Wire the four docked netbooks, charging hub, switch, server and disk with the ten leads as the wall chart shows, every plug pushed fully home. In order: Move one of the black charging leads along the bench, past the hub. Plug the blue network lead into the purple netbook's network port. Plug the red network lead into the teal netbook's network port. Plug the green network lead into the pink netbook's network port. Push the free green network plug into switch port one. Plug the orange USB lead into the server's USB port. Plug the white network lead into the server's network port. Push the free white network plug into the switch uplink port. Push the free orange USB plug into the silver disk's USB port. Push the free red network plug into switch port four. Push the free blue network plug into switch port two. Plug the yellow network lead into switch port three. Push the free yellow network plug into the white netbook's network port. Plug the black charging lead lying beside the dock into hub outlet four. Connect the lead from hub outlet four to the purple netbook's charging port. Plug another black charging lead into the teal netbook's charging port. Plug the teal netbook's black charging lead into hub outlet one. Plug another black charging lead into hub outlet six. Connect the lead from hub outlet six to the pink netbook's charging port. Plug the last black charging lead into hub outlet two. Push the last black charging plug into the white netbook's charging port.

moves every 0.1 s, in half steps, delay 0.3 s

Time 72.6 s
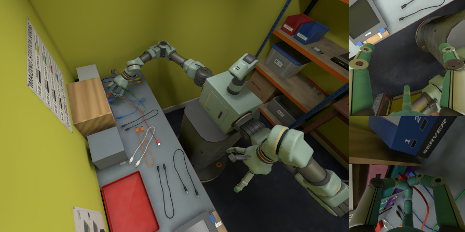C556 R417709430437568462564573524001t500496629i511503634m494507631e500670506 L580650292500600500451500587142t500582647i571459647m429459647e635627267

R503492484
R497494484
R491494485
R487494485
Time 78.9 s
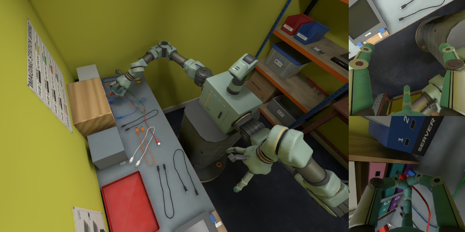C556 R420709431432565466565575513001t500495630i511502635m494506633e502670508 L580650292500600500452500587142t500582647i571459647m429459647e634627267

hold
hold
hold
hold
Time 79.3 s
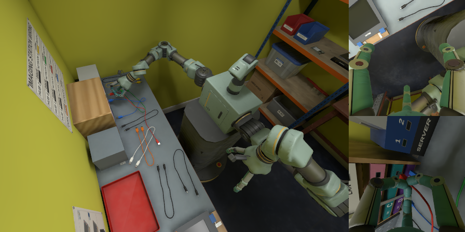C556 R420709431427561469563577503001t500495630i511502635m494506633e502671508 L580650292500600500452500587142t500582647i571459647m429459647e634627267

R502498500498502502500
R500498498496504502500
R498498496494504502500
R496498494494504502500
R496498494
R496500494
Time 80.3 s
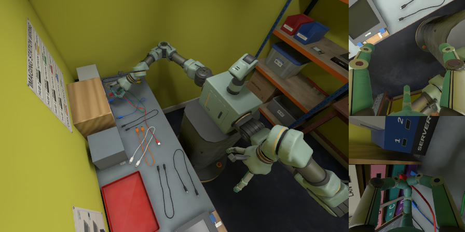C556 R419709430426559469563578498001t500495630i511502635m494506633e501672508 L580650292500600500452500587142t500582647i571459647m429459647e634627267

R498498496
R498496500
R496494502
R494494500
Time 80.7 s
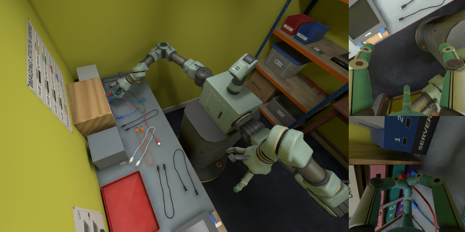C556 R419709429426559469563578497001t500495630i511502635m494506633e500672507 L580650292500600500452500587142t500582647i571459647m429459647e634627267

R494494498
Rt500504497m509492492
R496496498t500505496i484495488m510492491
Rt500506496i483495487m511491490
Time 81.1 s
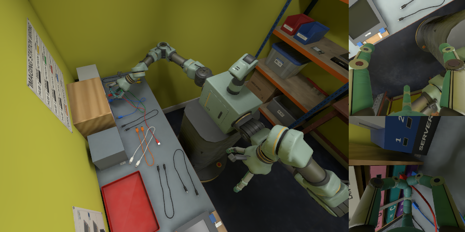C556 R418709429426559469563578498001t500495630i511502635m494506633e500672506 L580650292500600500452500587142t500582647i571459647m429459647e634627267

Ri482494487m512491490
hold
hold
R494496496
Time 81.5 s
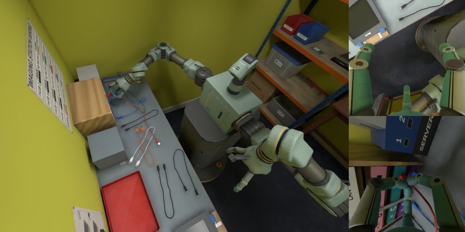C556 R418709429426559469563578497001t500495630i511502635m494506632e500672506 L580650292500600500452500587142t500582647i571459647m429459647e634627267

R490496493500498502500
R489496491
R488496493
R486496493
R485496491
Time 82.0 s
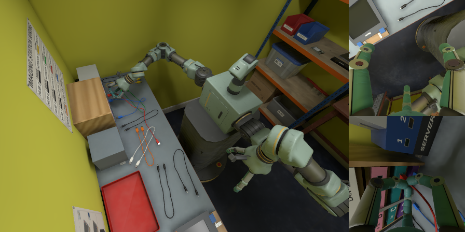C556 R417709429426559469563578498001t500495630i511502635m494506632e499672506 L580650292500600500452500587142t500582647i571459647m429459647e634627267

R485496491
R483496489
R483496491
R483494491
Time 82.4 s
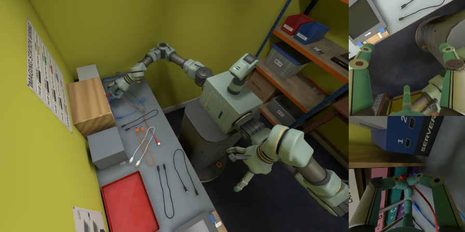C556 R416709428426559469563578498001t500495630i511502635m494507632e499672505 L580650292500600500452500588142t500582647i571459647m429459647e634627267

hold
hold
hold
R492496495i483493487
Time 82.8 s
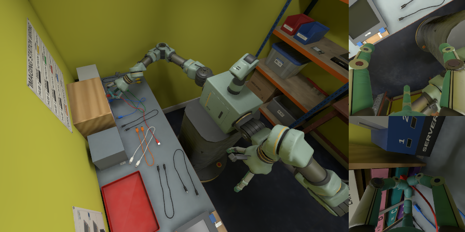C556 R415709428426560469563577498001t500496630i511503635m494507632e498672504 L581650292500600500452500588142t500582647i571459647m429459647e634627267

R500496498t500499499i489497491m506493494
R502496498t500491502i498502496m497498499
R504492500t500487503i503505498m492501501
R518478507500498500500i504506499m491502502
R533464516502496496500i504506500m490502503
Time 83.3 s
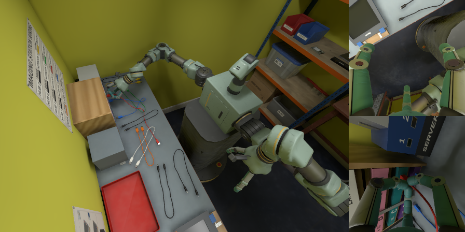C556 R415709428426559469563578498001t500495629i511502634m494507631e498672504 L580650292500600500451500587142t500582647i571459647m429459647e634627267

R538460523511490489500m495501501
R536464523517484481500i500501500m499500500
R530474522524478476500i500499501m501500500
R524480522528474472500
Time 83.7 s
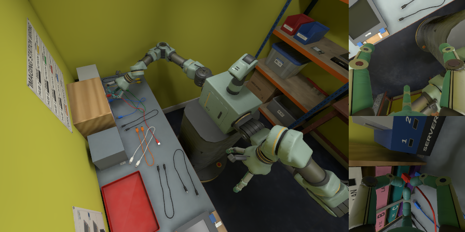C556 R417707428426560468563577499017t500483632i514508632m486508632e499672506 L580650292500600500451500587142t500582647i571459647m429459647e634627267

R523486522530472472500
R521488522532472472500
R518494523534472474500e480474476
R514496523536472477500
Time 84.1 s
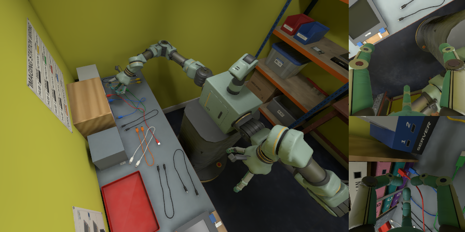C556 R423703433439573469572567517019t500483633i515509633m485509633e501669507 L580650292500600500452500587142t500582647i571459647m429459647e634627267

R512500523536472479500
R510502523537472481500
R508506523537472483500
R506508523539472485500
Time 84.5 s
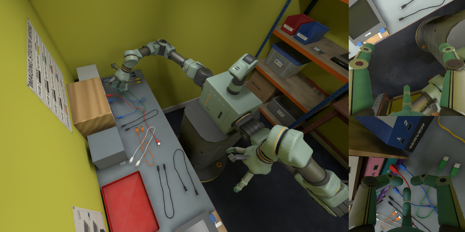C556 R426703437455586476576551540019t500483633i515508633m485509633e498665504 L580650292500600500452500587142t500582647i571459647m429459647e634627267

R506508523539474487500
R507508521541474487500
R505510520541474489500
R505512520541472491500
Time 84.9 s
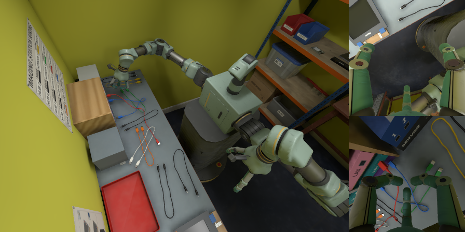C556 R427704441467594489572532561019t500483633i515508633m485509633e494662499 L580650292500600500452500587142t500582647i571459647m429459647e634627267

R505514520540472495500
R507514521542472497500
R507516521542474497500
R507518521542474499500
